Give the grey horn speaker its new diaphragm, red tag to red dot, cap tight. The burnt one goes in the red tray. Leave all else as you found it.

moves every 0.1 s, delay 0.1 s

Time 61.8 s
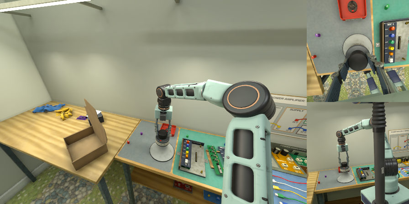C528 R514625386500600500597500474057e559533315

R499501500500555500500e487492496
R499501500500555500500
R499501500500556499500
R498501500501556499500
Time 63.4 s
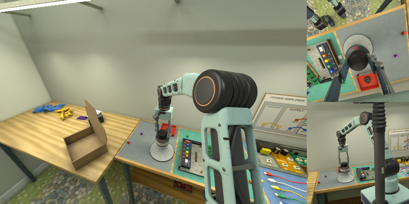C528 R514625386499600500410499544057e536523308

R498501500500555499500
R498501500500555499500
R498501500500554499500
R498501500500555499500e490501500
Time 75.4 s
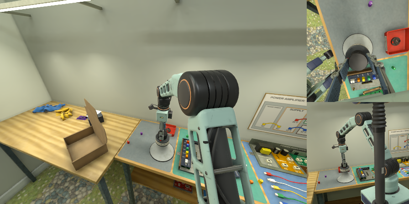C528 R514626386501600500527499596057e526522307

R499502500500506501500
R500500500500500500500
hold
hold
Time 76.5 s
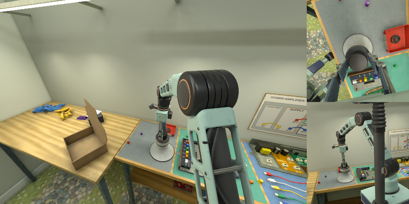C528 R514626386500600501533499594070e526522306

R500497500
R500493500
R501488499
R501476496502499500500
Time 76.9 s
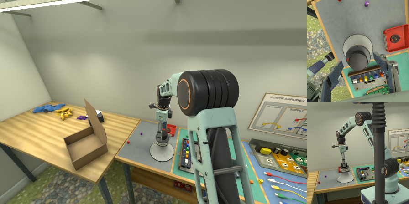C528 R514624386500600501534499594100e526522306

R502465492505499501500
R503461482511498502500
R504464475515497502500
R504471476514497502500
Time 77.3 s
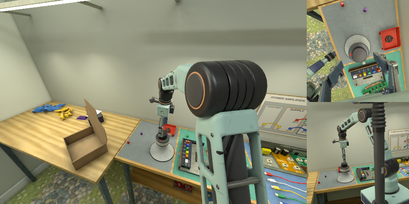C528 R515611382499600510532491594100e528514293

R503480483510498502500
R502491492505499501500
R500497497
hold
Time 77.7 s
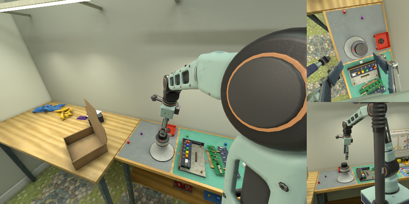C528 R516602375496596526529476593100e532508275

hold
hold
hold
hold
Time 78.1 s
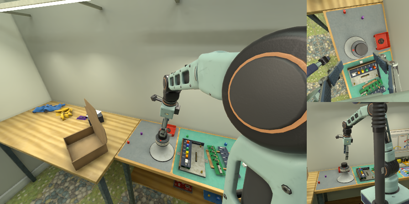C528 R516602374496597526529477593100e532508274

hold
hold
hold
hold
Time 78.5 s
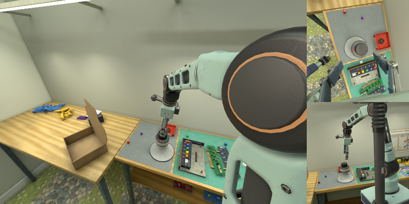C528 R516602374496597525529477593100e532508274

hold
hold
hold
hold
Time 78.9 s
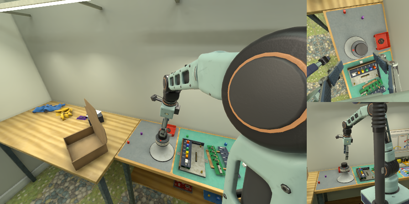C528 R516602374496597525529477593100e532508274

done
